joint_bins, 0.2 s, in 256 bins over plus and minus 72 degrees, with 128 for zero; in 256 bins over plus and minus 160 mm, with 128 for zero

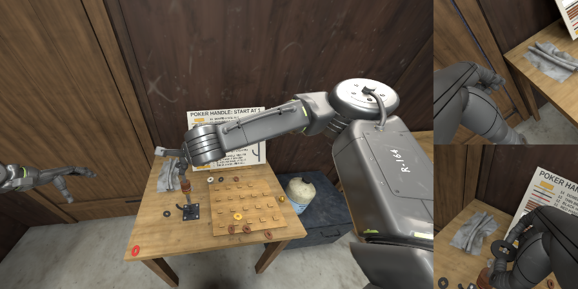R joints 111 28 -102 124 61 -69 118, 462 28 287, 5 37 -93, 100 -10 2, 12, tips 14 22 91, 14 55 92, 5 37 53, -8 36 47, -18 35 43. L joints 110 78 -120 94 117 -44 -6, 521 371 202, -9 -33 -94, -97 26 0, 81, tips 13 10 103, 18 -89 104, 3 -90 105, -11 -90 102, -24 -88 86. Torso joints 719. Base. Camera 138 -16 621, 76 -16 -62, -21 -98 0

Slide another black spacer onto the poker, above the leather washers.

126 128 126 128 124 128 130 0 128 128 128 128 128 128 128 128 128 128 128 128 128 128 128 128 128 128 128 128 128 128 255 128 128 128 128 128 128 128 128 128 128 128 128 128 128 128 128 128 128 128
